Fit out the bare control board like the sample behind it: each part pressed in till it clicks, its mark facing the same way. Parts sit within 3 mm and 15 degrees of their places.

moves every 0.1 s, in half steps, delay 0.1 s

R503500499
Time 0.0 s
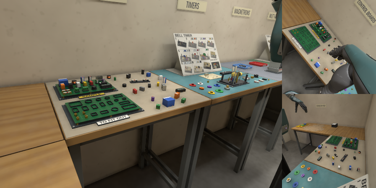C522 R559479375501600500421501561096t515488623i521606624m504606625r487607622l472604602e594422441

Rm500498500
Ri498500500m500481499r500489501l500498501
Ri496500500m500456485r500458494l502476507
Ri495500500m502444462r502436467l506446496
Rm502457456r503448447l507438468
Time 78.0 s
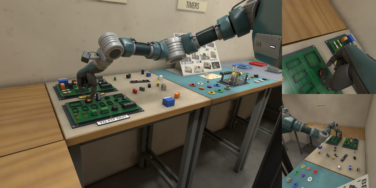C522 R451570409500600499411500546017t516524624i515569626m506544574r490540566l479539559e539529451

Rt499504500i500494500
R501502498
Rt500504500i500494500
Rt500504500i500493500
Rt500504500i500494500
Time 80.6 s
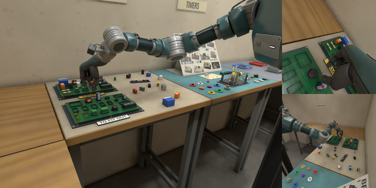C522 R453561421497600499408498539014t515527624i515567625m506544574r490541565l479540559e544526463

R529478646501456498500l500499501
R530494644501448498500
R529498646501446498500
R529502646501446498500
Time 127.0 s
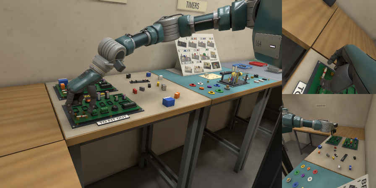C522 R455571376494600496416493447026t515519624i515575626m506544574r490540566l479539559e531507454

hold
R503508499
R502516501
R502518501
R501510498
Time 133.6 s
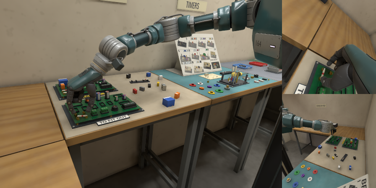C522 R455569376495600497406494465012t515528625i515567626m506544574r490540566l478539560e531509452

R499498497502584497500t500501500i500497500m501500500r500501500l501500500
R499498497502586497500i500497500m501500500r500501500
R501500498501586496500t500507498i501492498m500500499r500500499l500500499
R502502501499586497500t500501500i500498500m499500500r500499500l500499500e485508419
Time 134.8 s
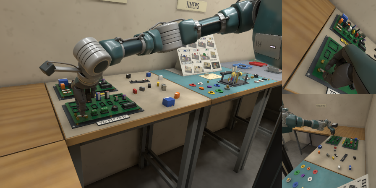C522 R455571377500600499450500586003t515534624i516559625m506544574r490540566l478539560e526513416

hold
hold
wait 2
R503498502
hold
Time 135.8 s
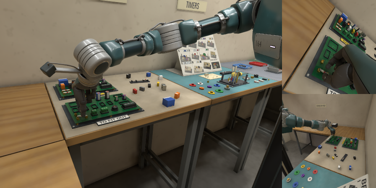C522 R455571377499600499450500586004t515533624i516560625m506544574r490540566l478539560e526514417

R499502497t500505500i500496500
Rt500505500i500495500
Rt500504500i500495500
Rt500504500i501495500
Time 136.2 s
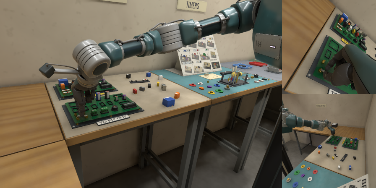C522 R455572377499600499449500586000t515539624i516555626m506543574r490540566l478539560e526514416

R503504499t500502500
R503510499t500507498i501493498m500500499r500500499l501500499
R503516499t501515495i502485494m500500497r500500497l501500497
R506520499t501509497i501491497
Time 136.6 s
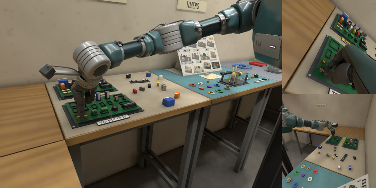C522 R455573377499600499449500586000t515542624i517551625m506544573r490540565l479539559e526514415

R506526499501500498500t501506498i501493498m500500497r500500497
R507532500m500500497r500501498l500501498e504506491
Rl500501499
R507530500
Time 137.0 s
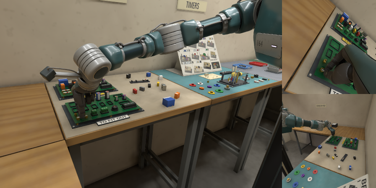C522 R455574377498600500449499586000t515542624i517551625m506544569r490541562l479540556e526514415

hold
R507530500
hold
R506520499499500497500t501504499i501497499
R503502499501500498500t500500501i500501500
R508482510500500500500t500499500
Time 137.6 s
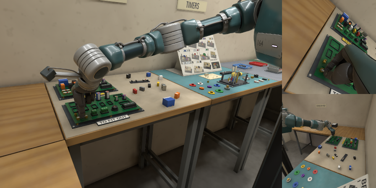C522 R455574377499600500449500586000t514541624i517551625m506544569r490541562l479540556e526514415

R516460526t500499500i499503501
R532434560t500497499i499507501m500500501r500500501l500500501
R550418597500502500500t500492500i498512501m500500503r500500502l500500502e504474629
R561432627t501487500i499516500m500500504e520480649
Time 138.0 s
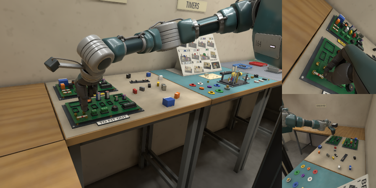C522 R458565385498600500449499586000t514538624i516552626m506544570r490541562l479540556e526511432

R566462637500504500500t501490500i499513499r500500502l500500502e537492648
R567490635501506498500m500500502r500500502e552502637
R567500635499508497500e561502627
R567500633499508497500m500500501r500500502l500499501e572498622
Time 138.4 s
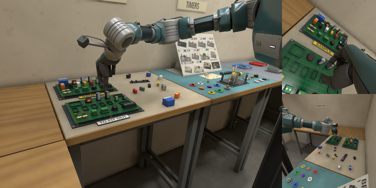C522 R471558412498600500452499588013t515527624i515567625m506544573r490541565l478540558e535510461

R567500635501508498500e579494614
R566500634501508498500e586488605
R564500633501508498500l501500500e593484597
R565500632499508497500e601478590
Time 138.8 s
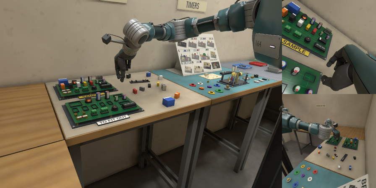C522 R484558440499600499457500590013t515527624i515567625m506544574r490541566l478539559e553508483

R567500633499508497500
R566504634501508498500
R564514633501506498500
R565536632501504498500
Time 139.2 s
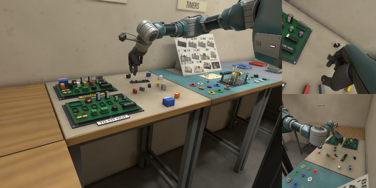C522 R497559467500600499462501593014t515527624i515567625m506544574r490541566l479539559e575503498

R564564630500504500500
R557574612
R541560581
R524534543
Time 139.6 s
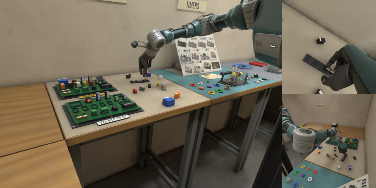C522 R508572492500600498464502593014t515527624i515567625m506544574r490541566l479539559e592500503

R509514516
hold
hold
hold
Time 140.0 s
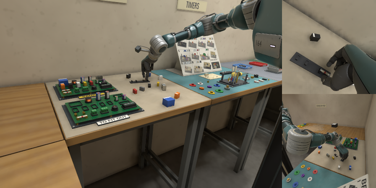C522 R510575496500600499464501593014t515527624i515567625m506544574r490541566l479539559e594500503

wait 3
R501500496
hold
R502498497
hold
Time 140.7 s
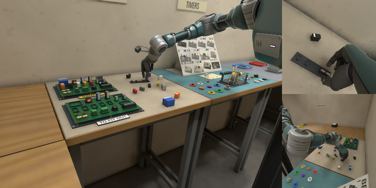C522 R510575496500600499464501593014t515527624i515567625m506544574r490541566l479539559e593500503

hold
R501510498t500503500i500498500
R501520498t500505500i500495500e496502499
R503518499e496500499
R501504498t500504500i500495500e497496501
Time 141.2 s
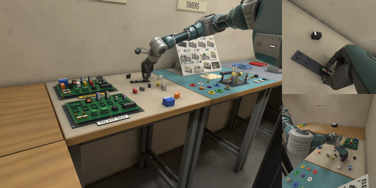C522 R510578496500600499464501593008t515531624i515563625m506544574r490541566l479539559e593501503

Rt500504500i500495500
Rt500504500i501495500
Rt500504500i501495500
Rt500504500i501495500
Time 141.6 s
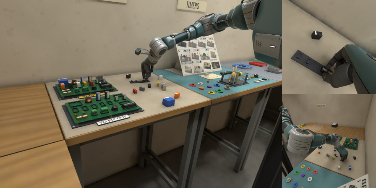C522 R510578496500600499464501593001t515535624i516558626m506544574r490541566l479539559e592500503

Rt499504500i500495500
Rt499504500i500495500
Rt500503499i500497499
Rt501507498i501492497m500500497r500500497l500500498
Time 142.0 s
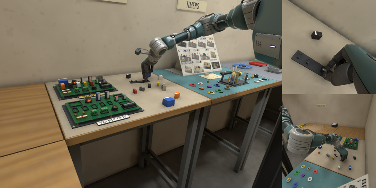C522 R510577496500600499464501593000t515537625i516555627m506544574r490541566l479539559e592500503

Rt501506497i501492496
Rt501512497i501492497m500500497l500500497
Rt501512497m500500497r500500497
Rt501510498m500500497l501501498
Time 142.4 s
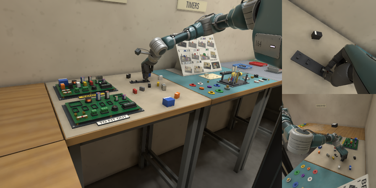C522 R510578496500600499464501593000t515538625i516554626m506544571r490540563l479539556e592500503

Ri501490497m500500497r500500497l501501498
hold
R498486489i502489497m500500497r500500497l500500498
R488466472
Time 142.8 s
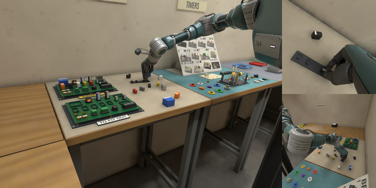C522 R510577495500600499464501593000t515538625i516555626m506544567r490540560l479540554e592500503

R470446441
R452436404500498500500m500501498r499501499l500501499
R438446378
R433470367500496500500
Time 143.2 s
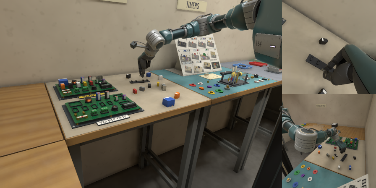C522 R501566479500600499463501593000t515537625i517554626m506545565r490541558l479541553e581503500

R433492367500494500500t502510497i501491497r500501499e390532445
R435500368500494500500e391526436
R434500370502492501500e395524426
R435500368502492501500e401524418
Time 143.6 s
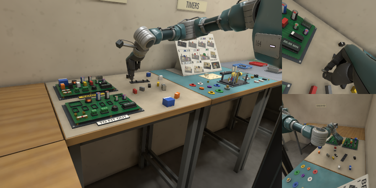C522 R487565452500600499459501591000t515536625i516552626m506545564r490542558l479541552e558509487

R435500368500490500500e408522411
R435498368499490502500e413514404
R434500370499490502500i501494498e420510397
R434500370499492502500e426506389
